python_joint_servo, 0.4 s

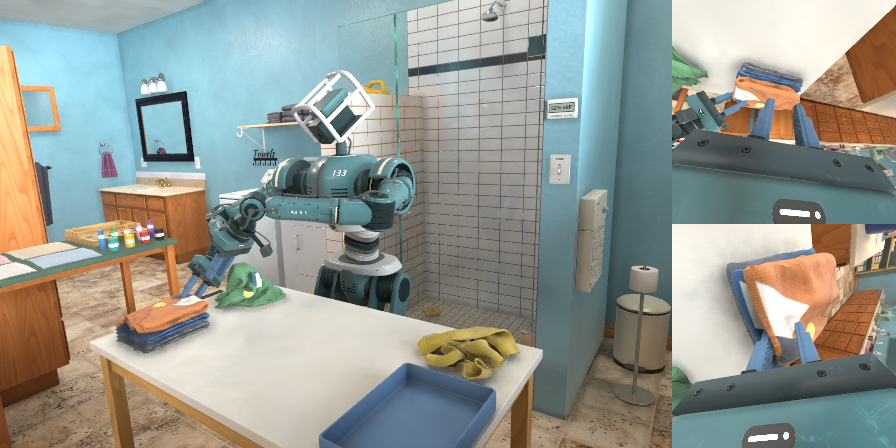R joints 52 51 -73 114 16 -64 162, 544 -205 915, 77 2 -64, 64 0 77, 30. L joints 85 26 -80 77 92 -62 -30, 596 21 1044, 26 -52 -81, 96 23 16, 27. Torso joints 425. Base. Camera 1258 973 1382, -76 -62 -20, -63 78 -5
right.servo_j([0.902, 0.893, -1.282, 1.984, 0.276, -1.113, 2.834])
right.gripper.move(0.030)
left.servo_j([1.485, 0.449, -1.390, 1.344, 1.610, -1.089, -0.531])
left.gripper.move(0.027)
torso.move(0.425)
base.move(0.000, 0.000, 0.000)

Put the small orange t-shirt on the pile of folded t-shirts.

right.servo_j([0.860, 0.936, -1.276, 2.080, 0.238, -1.155, 2.868])
